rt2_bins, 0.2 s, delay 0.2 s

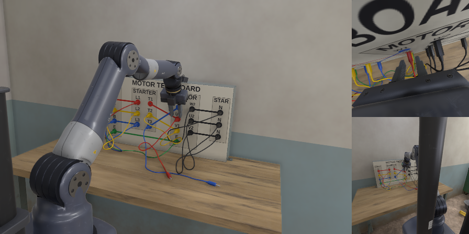R 709 -76 200, 41 0 -91, 0 -100 0, 28. Base. Camera -459 -458 503, 92 30 -25, 32 -94 5

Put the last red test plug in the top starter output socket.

0 99 121 147 127 130 119 189 128 128 128
